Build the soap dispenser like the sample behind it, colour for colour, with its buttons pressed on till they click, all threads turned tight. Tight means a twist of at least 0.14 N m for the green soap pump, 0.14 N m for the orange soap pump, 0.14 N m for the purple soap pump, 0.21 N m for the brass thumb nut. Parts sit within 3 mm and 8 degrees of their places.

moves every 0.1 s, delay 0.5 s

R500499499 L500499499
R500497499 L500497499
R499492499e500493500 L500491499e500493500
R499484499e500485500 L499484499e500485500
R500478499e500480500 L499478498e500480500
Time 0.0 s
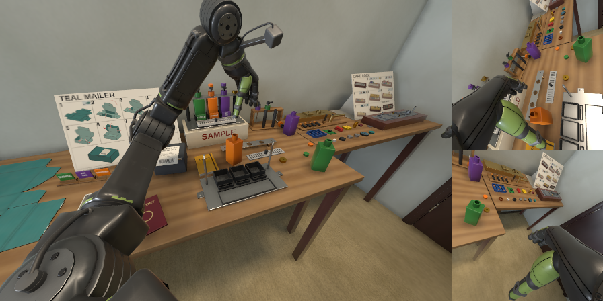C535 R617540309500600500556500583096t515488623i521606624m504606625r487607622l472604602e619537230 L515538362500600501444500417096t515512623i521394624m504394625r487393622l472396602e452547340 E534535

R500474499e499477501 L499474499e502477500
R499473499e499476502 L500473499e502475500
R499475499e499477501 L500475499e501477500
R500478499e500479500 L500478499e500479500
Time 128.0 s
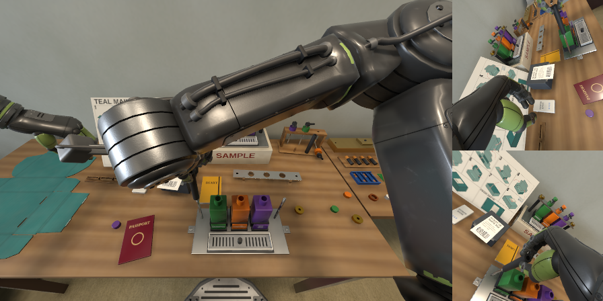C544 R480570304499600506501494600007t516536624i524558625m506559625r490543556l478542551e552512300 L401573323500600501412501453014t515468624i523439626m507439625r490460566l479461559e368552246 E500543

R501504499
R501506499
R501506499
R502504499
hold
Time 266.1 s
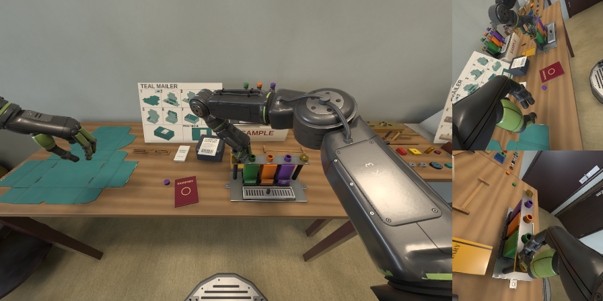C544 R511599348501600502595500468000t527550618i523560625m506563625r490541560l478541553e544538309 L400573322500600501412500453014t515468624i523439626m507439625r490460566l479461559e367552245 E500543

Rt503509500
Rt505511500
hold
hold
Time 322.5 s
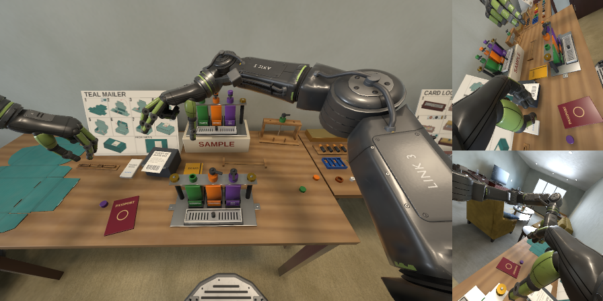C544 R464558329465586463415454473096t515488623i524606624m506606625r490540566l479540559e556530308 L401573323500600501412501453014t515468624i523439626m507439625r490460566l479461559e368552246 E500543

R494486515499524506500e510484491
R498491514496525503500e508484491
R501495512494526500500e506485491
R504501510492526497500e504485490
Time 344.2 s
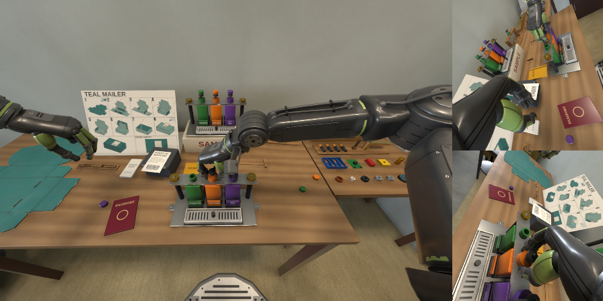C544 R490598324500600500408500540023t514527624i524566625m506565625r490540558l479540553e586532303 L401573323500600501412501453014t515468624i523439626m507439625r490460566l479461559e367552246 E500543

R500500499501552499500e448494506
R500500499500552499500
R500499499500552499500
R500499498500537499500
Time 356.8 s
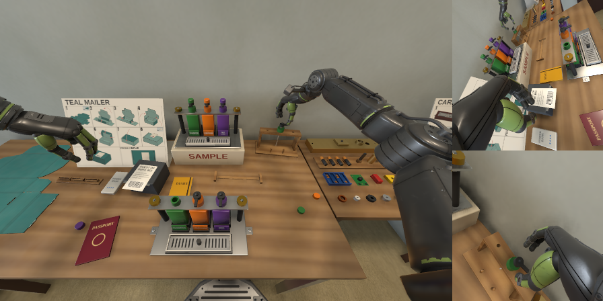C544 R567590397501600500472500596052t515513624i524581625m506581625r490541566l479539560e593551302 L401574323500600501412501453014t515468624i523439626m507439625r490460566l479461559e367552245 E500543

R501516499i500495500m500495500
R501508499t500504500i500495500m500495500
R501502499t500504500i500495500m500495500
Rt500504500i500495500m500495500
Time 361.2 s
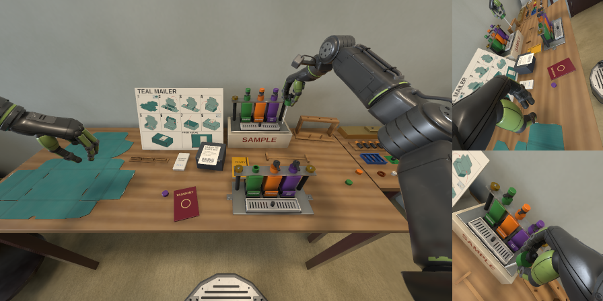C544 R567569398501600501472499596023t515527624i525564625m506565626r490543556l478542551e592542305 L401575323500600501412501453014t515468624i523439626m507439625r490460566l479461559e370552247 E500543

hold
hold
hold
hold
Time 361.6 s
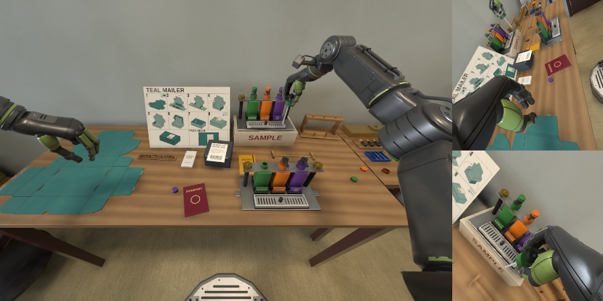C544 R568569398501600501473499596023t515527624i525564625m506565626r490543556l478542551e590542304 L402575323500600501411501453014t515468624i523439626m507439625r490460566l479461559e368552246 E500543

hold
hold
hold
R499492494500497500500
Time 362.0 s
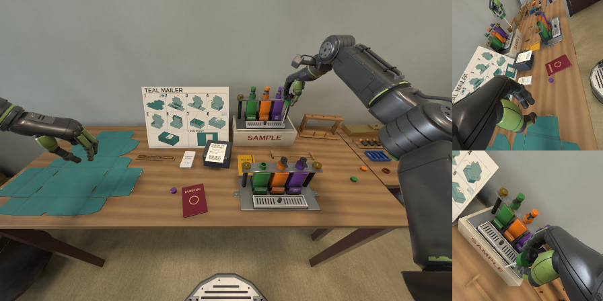C544 R566569397500600501472499596023t515527624i525564625m506565626r490543556l478542551e589541303 L400575323500600501412501453014t515468624i523439626m507439625r490460566l479461559e367552245 E500543

R495486488500492500500
R490485477500484500500
R485488468500477500500
R482491462500473500500
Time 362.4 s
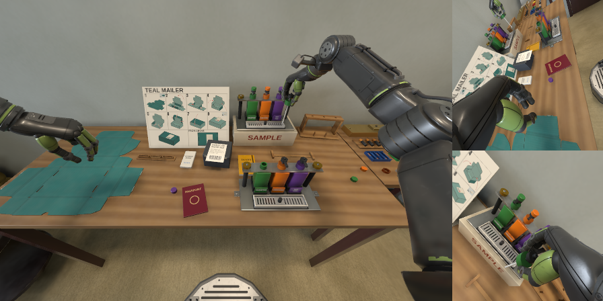C544 R567569398501600501472499596023t515527624i525564625m506565626r490543556l478542551e589541303 L401575323500600501412501453014t515468624i523439626m507439625r490460566l479461559e367552245 E500543

R481494460500471501500
R480497459500470501500
R479498459499470500500e510505493
R479499459499470500500
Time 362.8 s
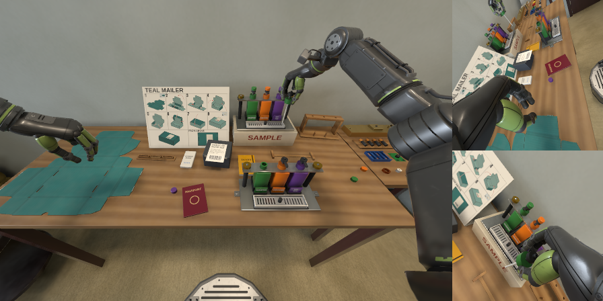C544 R563564391501600501456499590023t515527624i525564625m506565626r490543556l478542551e592541301 L401575323500600501412501453014t515468624i523439626m507439625r490460566l479461559e367552245 E500543

R479499459499469500500
R480500459499469501500
R480500459499470501500
R480502459499470500500
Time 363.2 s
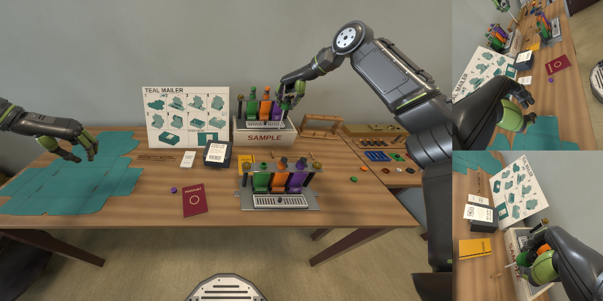C544 R554562374500600502422499563023t515527624i525564625m506565626r490543556l478542551e600544297 L401575323500600501412501453014t515468624i523439626m507439625r490460566l479461559e367552245 E500543

R480504460499471500500e497506502
R482509465499475500500e497506503
R487513473499480500500e498507502
R493514484500488501500e500510500
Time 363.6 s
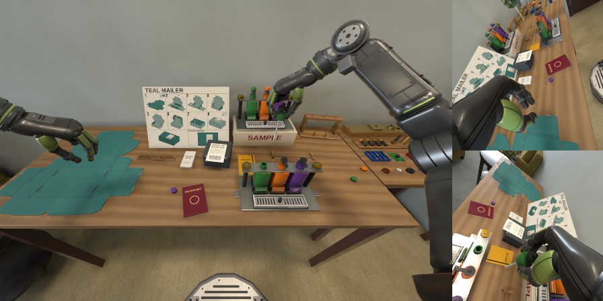C544 R544562357499600501402499522023t515527624i525564625m506565626r490543556l478542551e602547296 L401575323500600501412501453014t515468624i523439626m507439625r490460566l479461559e367552245 E500543

R498515493e501510500 Le500503501
R500507498
hold
R501501499499500500500
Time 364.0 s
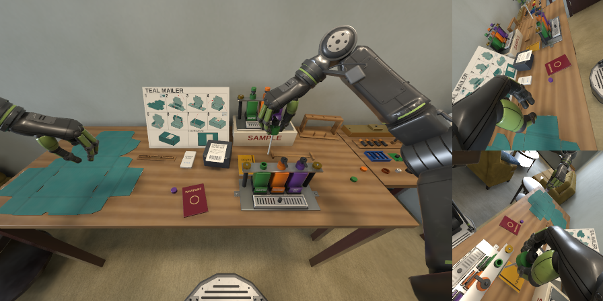C544 R536566341500600501402500482023t515527624i525564625m506565626r490543556l478542551e601550297 L401575323500600501411501453014t515468624i523439626m507439625r490460566l479461559e367553246 E500543

hold
R501499498
R502502498501500501500
R502505498501500502500
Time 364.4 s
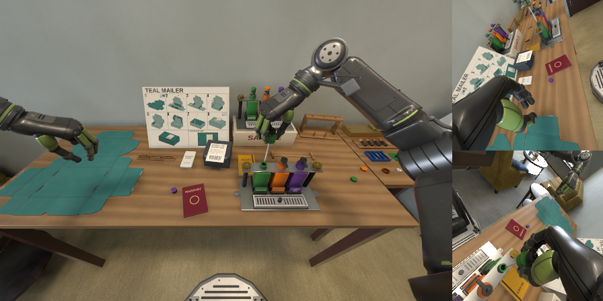C544 R534570339499600501403499476023t515527624i525564625m506565626r490543556l478542551e602552297 L401575323500600501411501453014t515468624i523439626m507439625r490460566l479461559e367552246 E500543

R501507498
R501509498
R501511499
R501514499
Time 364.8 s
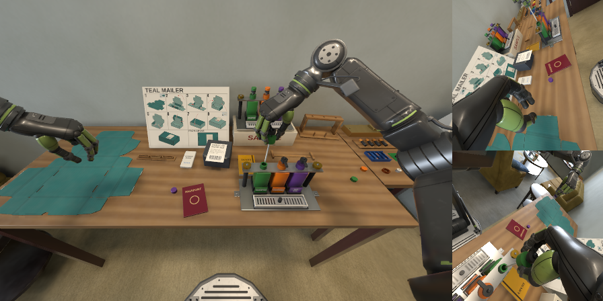C544 R534570338499600500403499475023t515527624i525564625m506565626r490543556l478542551e602553297 L401575323500600501412501453014t515468624i523439626m507439625r490460566l479461559e367552245 E500543

R501521499
R501528499
R501530499
R501530499e504513495
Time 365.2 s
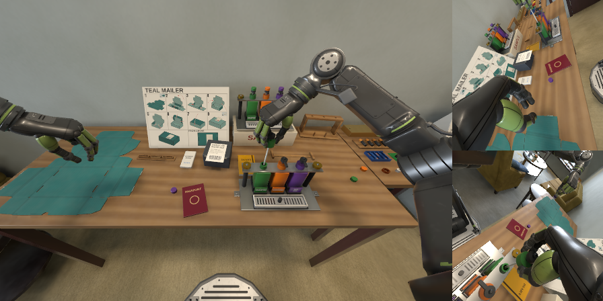C544 R534574338498600501403498475023t515527624i525564625m506565626r490543556l478542551e603555296 L401575323500600501412501453014t515468624i523439626m507439625r490460566l479461559e367552246 E500543

R501525499e503510496
R501518499e502508497
R501509499e501503499
R501502499
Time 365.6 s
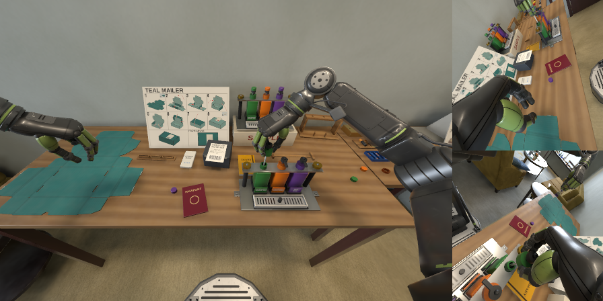C544 R534585338498600501403498475023t515527624i525564625m506565626r490543556l478542551e604560295 L401575323500600501412501453014t515468624i523439626m507439625r490460566l479461559e367552246 E500543

hold
hold
R501500499
R501502499
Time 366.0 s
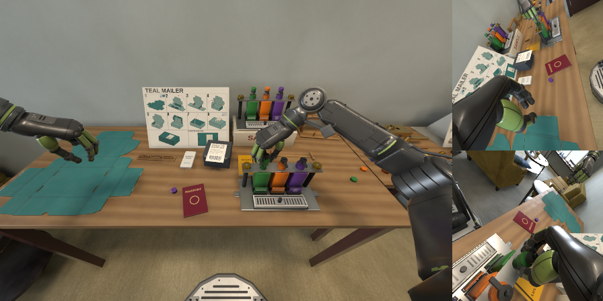C544 R534595338498600501403498475023t515527624i525564625m506565626r490543556l478542551e605565293 L401575323500600501411501453014t515468624i523439626m507439625r490460566l479461559e367552245 E500543

R501504499
R501505499
R501505499
R501505499
hold
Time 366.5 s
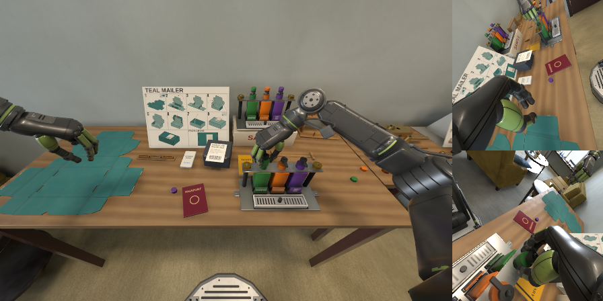C544 R534596338498600501403498475023t515527624i525564625m506565626r490543556l478542551e606565293 L401575323500600501412501453014t515468624i523439626m507439625r490460566l479461559e367552246 E500543

hold
R501499499
hold
R501499499500503500500
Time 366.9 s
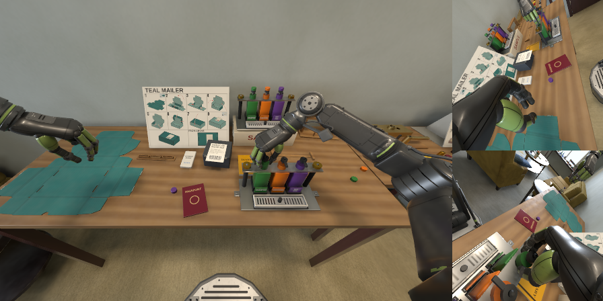C544 R534598338498600501403498475023t515527624i525564625m506565626r490543556l478542551e606566293 L401575323500600501412501453014t515468624i523439626m507439625r490460566l479461559e367552246 E500543

R501499499499521499500
R501499499499539498500
R502499499500546499500
R502500499500547500500
R502500499500546500500
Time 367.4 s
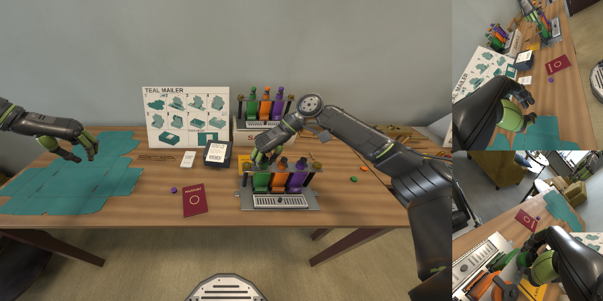C544 R534599338498600501403498475023t515527624i525564625m506565626r490543556l478542551e606566293 L401575323500600501412501453014t515468624i523439626m507439625r490460566l479461559e367552246 E500543

R501500498500545500500
R501500498500546500500e498502502
R501500498500546500500
R501500499500547500500
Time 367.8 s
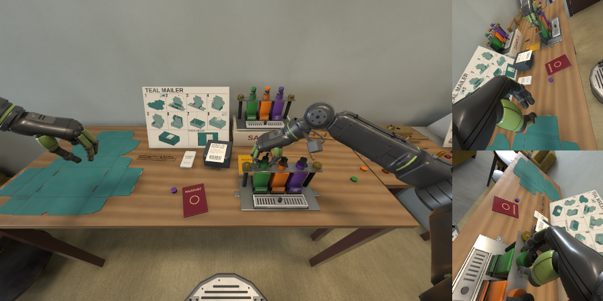C544 R534599338500600501403500523023t515527624i525564625m506565626r490543556l478542551e613565286 L401575323500600501412501453014t515468624i523439626m507439625r490460566l479461559e367552245 E500543

R501500499499549500500
R501500499499550499500e469497530
R500500498500549499500e464490531
R500500498500549499500e461477530
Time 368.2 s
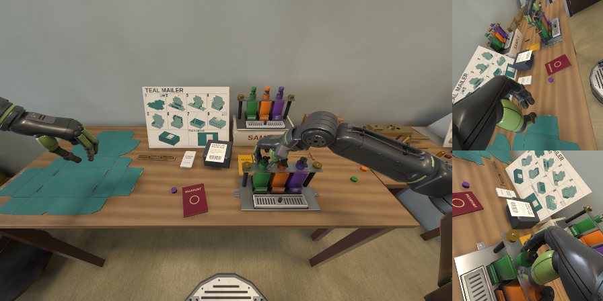C544 R534599338500600501446499584023t515527624i525564625m506565626r490543556l478542551e616564283 L401575323500600501412501453014t515468624i523439626m507439625r490460566l479461559e367552246 E500543

R500500499499549499500e461463527 Le500501500
R500500499499550499500e461459522
R501499498499549499500e462460516
R501499498499537499500e470471510
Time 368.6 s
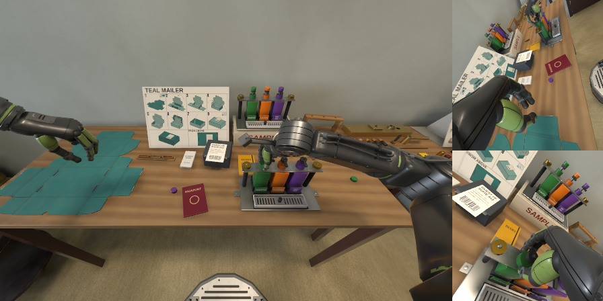C544 R534599338499600500516500599023t515527624i525564625m506565626r490543556l478542551e606564293 L401575323500600501412501453014t515468624i523439626m507439625r490460566l479461559e367552246 E500543

R501499499500517500500
R501499499500504500500
hold
Rt504526491i497485495
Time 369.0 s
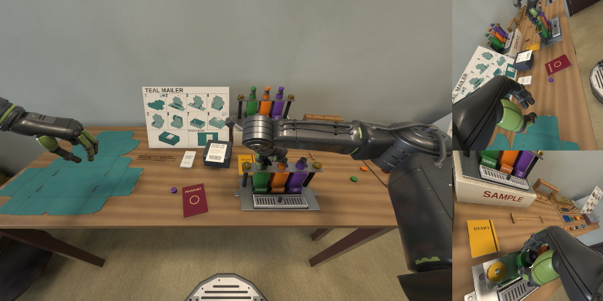C544 R534599338500600501578500562023t514527624i525564625m506565626r490543556l478542551e590551304 L401575323500600501412501453014t515468624i523439626m507439625r490460566l479461559e367552246 E500543

Rt502513497i498493498m500493497
R501499499499500500500t500499500i500501500m500501500e499492499
R501493498499496500500t500498500i500502500m500502500e500484497
R501484498500490500500t500496500i500504500m500504500e503477494
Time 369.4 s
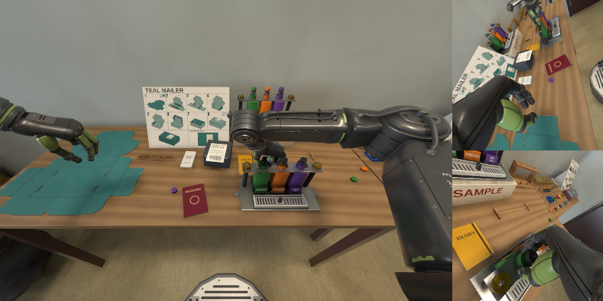C544 R534599338500600501591499542023t514527624i525564625m506565626r490543556l478542551e583544306 L401575323500600501412501453014t515468624i523439626m507439625r490460566l479461559e367552246 E500543

R501476499500478500500t500492500i500509500m500509500r500499502l500499502e511463486
R501474499500464501500r500499504l500499503e522462478
R502481498500455501500t500497500i499505500l501498506e533481476
R502491498500452500500m500501499r500499506l501499504e541503478
R502498500500451500500l500500503
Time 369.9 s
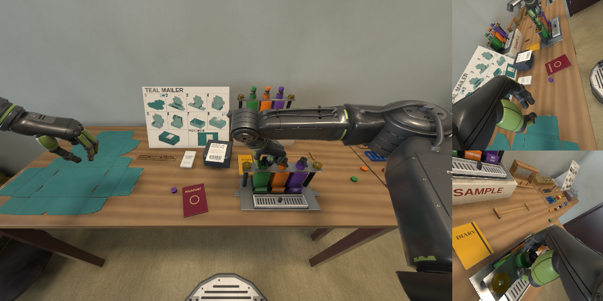C544 R534599338501600500590500543026t515525624i525566625m507566626r490543556l478542551e583540306 L401575323500600501412501453014t515468624i523439626m507439625r490460566l479461559e367552246 E500543

R501500500500451500500r500499505l500500502
R501499499500451501500r500500502
R501499499500452501500r500500502l501500501
R501499499501454501500l501500501e522513480
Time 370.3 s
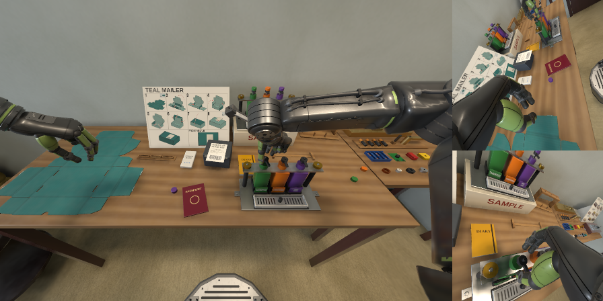C544 R534589338500600500558500581042t514518624i524575625m507575626r490542560l478540554e593528298 L401575323500600501412501453014t515468624i523439626m507439625r490460566l479461559e368552246 E500543

R502500500501458501500
R502501500500460500500l500499501
R501509500500460500500
R501517500500460501500e498527508
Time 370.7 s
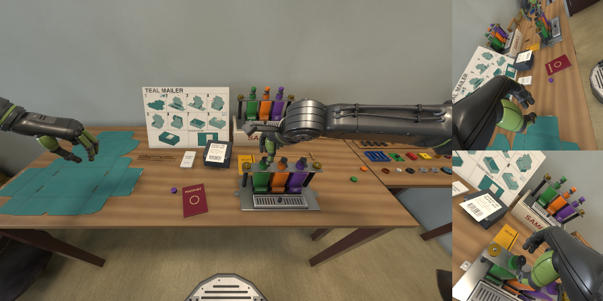C544 R534589338501600500497500600042t514518624i524575625m507575625r490540565l478540558e609535287 L401575323500600501411501453014t515468624i523439626m507439625r490460566l479461559e367552246 E500543

R501521499500467501500e496533510
R501522499500477500500e494528510
R501515499501487500500
hold
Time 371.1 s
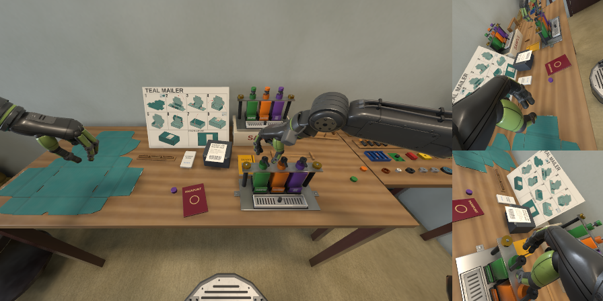C544 R534589338501600501430500571042t514518624i524575625m507575625r490540566l479540559e616540281 L401575323500600501412501453014t515468624i523439626m507439625r490460566l479461559e367552246 E500543

hold
hold
Rt501502500i500498500m500498500
Rt501505500i500495500m500496500
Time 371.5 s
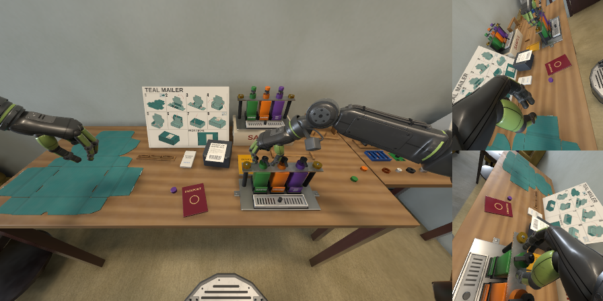C544 R534597338500600500405500531042t514518624i524575625m507575625r490540566l478539559e615552285 L401574323500600501412501453014t515468624i523439626m507439625r490460566l479461559e367552246 E500543

R501500499i500495500m500496500
Rt500505500i500495500m500496500
Rt500504500i500495500m500496500
Rt500504500i500495500m500496500
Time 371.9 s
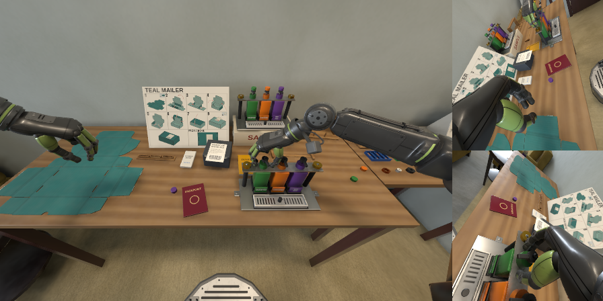C544 R534599338499600501404499526042t514518624i524575625m507575625r490540566l478539559e615553285 L401574323500600501412501453014t515468624i523439626m507439625r490460566l479461559e367552246 E500543

Rt500504500i500499500m500496500
Rt500499500m500496501
Rt500503499i500497499m500499500
Rt501514497i499491498m500495498r500500498l501500499
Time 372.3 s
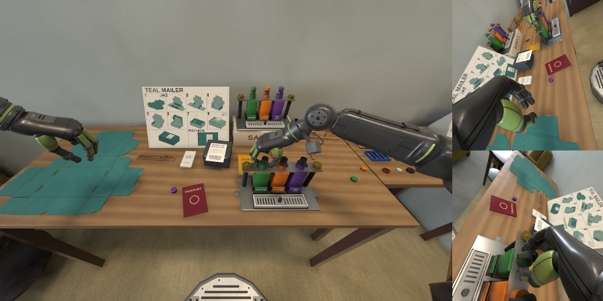C544 R534599338500600501404499527032t515523624i524569625m506571625r490540566l478539559e615553285 L401575323500600501412501453014t515468624i523439626m507439625r490460566l479461559e367552246 E500543

Rt502525493i499488497m499491496r500500497l501501497
Rt502526491i498487496m499490495
Rt502526491i498486496m499488495r500500497l501500497
Ri498485495r500500497l501500498
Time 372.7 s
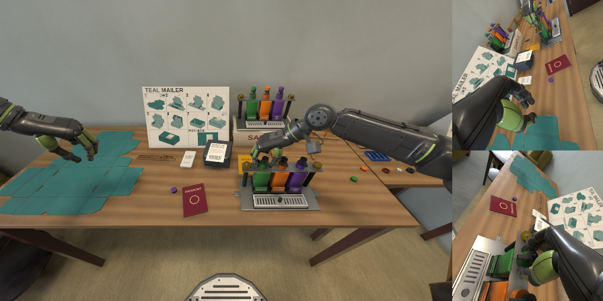C544 R534599338500600501404499527028t515524625i524567626m507567626r490540566l478539559e615553285 L401575323500600501412501453014t515468624i523439626m507439625r490460566l479461559e367552246 E500543

Rt503526491l500500498
Rm500487495r500500497l500500498
Rt503527491i497485496l500500498
Rt503527490i497485495r500501497l500501498
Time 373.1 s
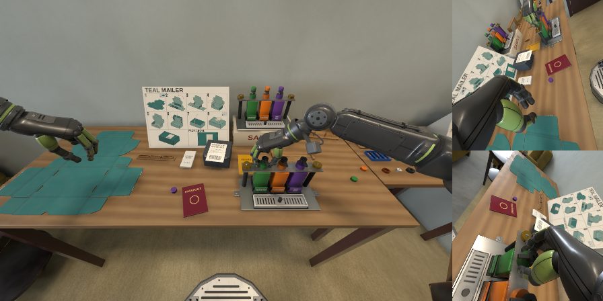C544 R534599338500600501404499527024t515527624i524566625m506566625r490540563l479540557e615553285 L401575323500600501412501453014t515468624i523439626m507439625r490460566l479461559e367552246 E500543

Rt503528490i497484495l500501498
R501499499500512500500
R501499499500528500500r500501498l500501499
R501499499500537500500
R501499499500539500500
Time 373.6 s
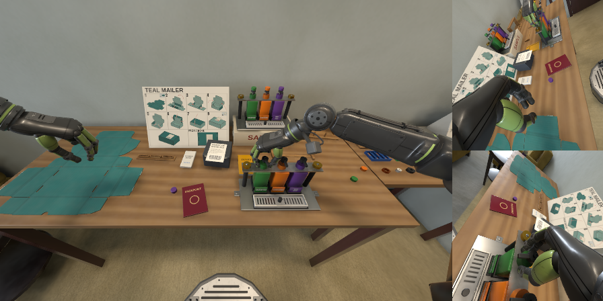C544 R534599338500600501404499527023t515527624i525565625m506566625r490540560l479540554e615553285 L401575323500600501412501453014t515468624i523439626m507439625r490460566l479461559e367552246 E500543

R501499499500540500500t504528490r500501499
R501500499500542500500
R501500499500544500500
R501500499500546500500
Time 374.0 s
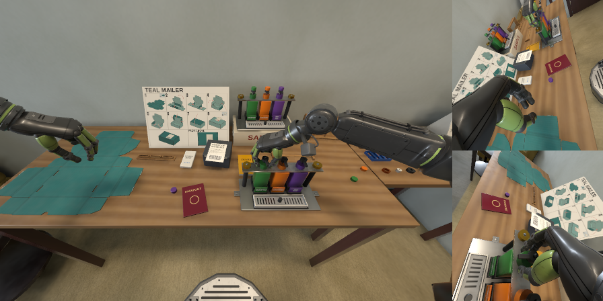C544 R534599338500600501411500545023t515527624i525565625m506566625r490541557l478541552e616552283 L401575323500600501412501453014t515468624i523439626m507439625r490460566l479461559e367552246 E500543

R501499499500548500500
R501499499500549500500
R501500499500550500500e460495530
R500500499499550500500e457481526
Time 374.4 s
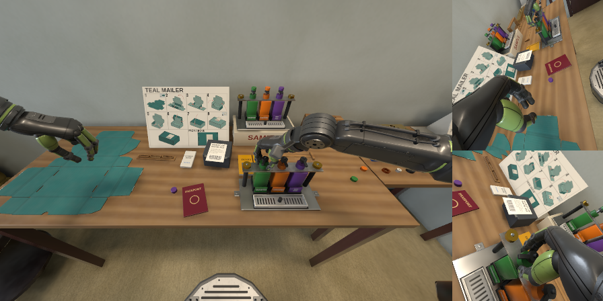C544 R534599338500600501452500588023t515527624i525565625m506566625r490542556l478542551e616549284 L401575323500600501412501453014t515468624i523439626m507439625r490460566l479461559e367552246 E500543

R500500499499550500500e454466520
R501499498500550499500t504525492i497486496m500488496e455459513
R502499498500549499500t504526491i497485495m500487495e455462508
R501499499500538500500t503520494i497488496m500491496r499501500e465471503
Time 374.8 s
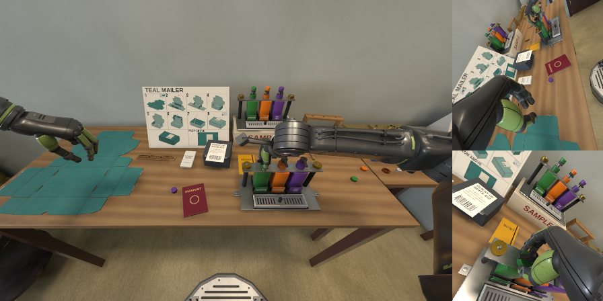C544 R534599338500600500521499598023t515527624i525565625m506566625r490542556l478542551e604548295 L401575323500600501412501453014t515468624i523439626m507439625r490460566l479461559e367552246 E500543

R501499499500519501500t502520494
Rt502522493i497487496m500490496
hold
hold
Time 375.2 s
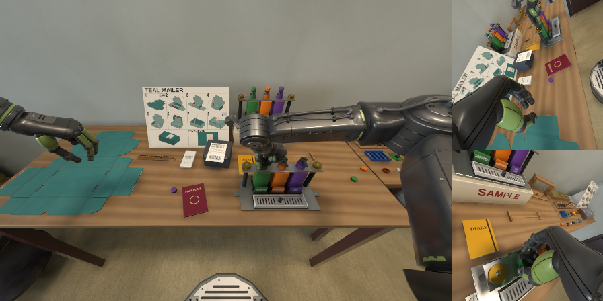C544 R534599338500600500582500557023t515527624i525566626m506566625r490542556l478542551e585535304 L401575323500600501412501453014t515468624i523439626m507439625r490460566l479461559e367552246 E500543

Rt501511497i499493498m500495498e498495499
R501497499500498500500t500501500i501500500m499500500
R501489498500493500500t500498500i500502500m500502500e499484494
R501480499501486500500t500496500i500504500m500504500e505480490
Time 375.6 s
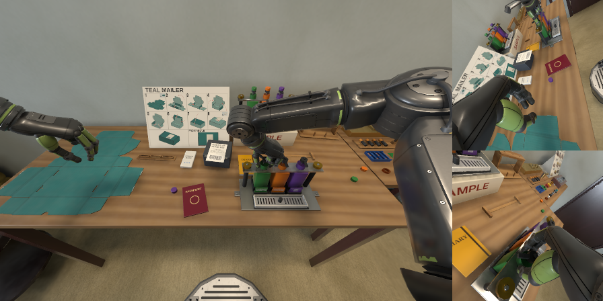C544 R534599338500600500597500525024t516527624i524566625m506566625r489543556l478542551e577528305 L401575323500600501412501453014t515468624i523439626m507439625r490460566l479461559e368552246 E500543

R501474499501472500500t500492500i499508500m500509500r500499502l500500501e517482486
R501476499500459500500t499494500m500507500r500498505l500500503e529485482
R502485499500451500500i500504500m500504500r500499504l501498505e540497481
R502495499500447500500t499500500r501497504l501499503
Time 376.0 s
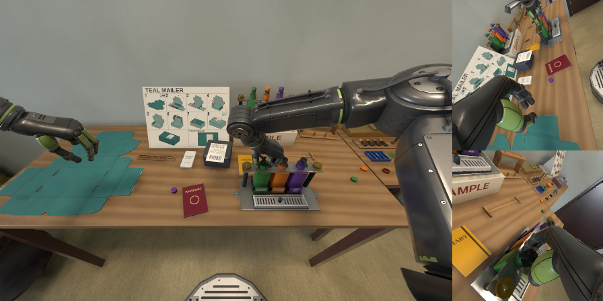C544 R534599338500600500597500525025t516526624i524566626m506566625r489543556l478542551e576527304 L401575323500600501411501453014t515468624i523439626m507439625r490460566l479461559e367552245 E500543

R502500499500445500500r501498504l501498504
R501499499500446500500
R501499499500449501500r500500502e540517474
R501499499500452501500r500500502l500500502
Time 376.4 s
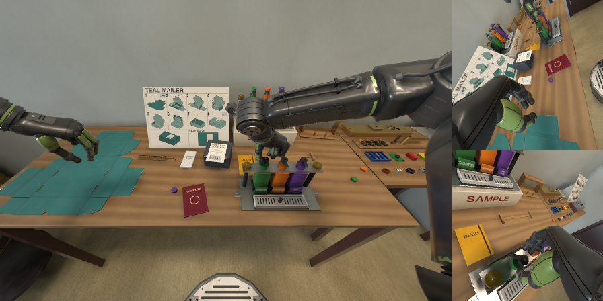C544 R534590338500600500578500562040t516519625i524574626m506574625r490542558l478542553e583519298 L401575323500600501412501453014t515468624i523439626m507439625r490460566l479461559e367552246 E500543

R501499499500456501500
R501500500500460501500r500501501
R501500500500462500500
R501499500500463500500e504510499
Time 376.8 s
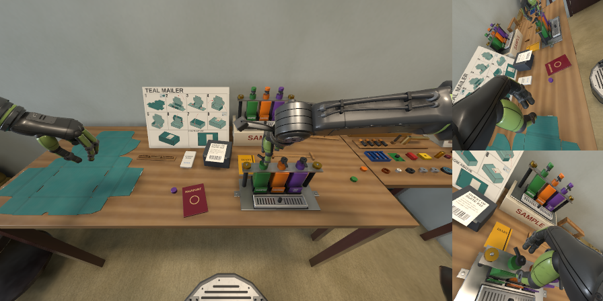C544 R534589338501600500518500598041t515519625i524575626m506575625r490539563l479539557e604525288 L401575323500600501411501453014t515468624i523439626m507439625r490460566l479461559e367552246 E500543

R501499499501463500500
R501499499501463501500e497512508
R502500499500460500500
R501500499500455500500
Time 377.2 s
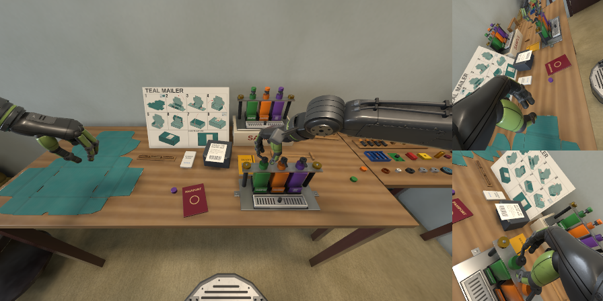C544 R534589338500600500451500587041t515519625i524575626m506575625r491539565l479539559e614532281 L400575323500600501412501453014t515468624i523439626m507439625r490460566l479461559e367552246 E500543

R501500499500451500500
R501499499500448500500e469510531
R500499499500445500500
R500499499501444500500e456501531
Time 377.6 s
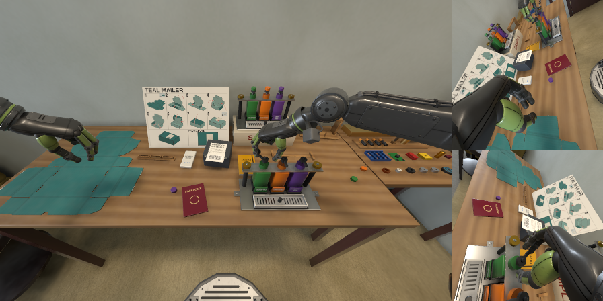C544 R534588338500600501409500541041t515519625i524575626m506575625r491540566l479539560e615537282 L401575323500600501412501453014t515468624i523439626m507439625r490460566l479461559e367552246 E500543

R500504499501446500500
R501514499501450499500
R501522499500459499500e467509516
R501523499500472499500e477506510
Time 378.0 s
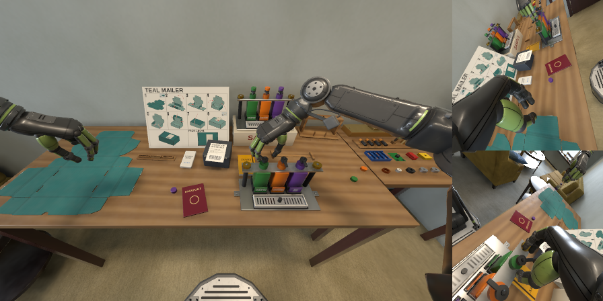C544 R535589338500600500404500471041t515519625i524575626m506575625r491540566l479539560e606543293 L401575323500600501412501453014t515468624i523439626m507439625r490460566l479461559e367552246 E500543

R502518499501484499500
R502509499501493499500
hold
hold
